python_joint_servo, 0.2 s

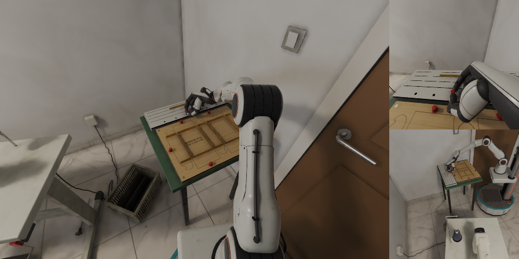R joints 10 40 83 51 55 -64, 778 86 840, -10 61 -78, 99 17 0, 0, tips 25 51 154, 26 80 157, 9 62 96, -14 59 85, -30 57 77. Torso joints 390. Base. Head -8 45. Camera 23 145 1459, 70 -10 -71, -14 -99 0
arm.servo_j([0.177, 0.704, 1.443, 0.883, 0.969, -1.124])
arm.gripper.move(0.000)
arm.move_thumb(0.025, 0.051, 0.154)
arm.move_index(0.026, 0.080, 0.157)
arm.move_middle(0.009, 0.062, 0.096)
arm.move_ring(-0.014, 0.059, 0.085)
arm.move_little(-0.030, 0.057, 0.077)
torso.move(0.390)
base.move(0.000, 0.000, 0.000)
head.move(-0.141, 0.786)

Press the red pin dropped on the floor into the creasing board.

arm.servo_j([0.177, 0.707, 1.443, 0.885, 0.967, -1.125])
arm.move_thumb(0.025, 0.054, 0.153)
arm.move_index(0.026, 0.077, 0.155)
arm.move_ring(-0.014, 0.059, 0.084)
head.move(-0.143, 0.786)
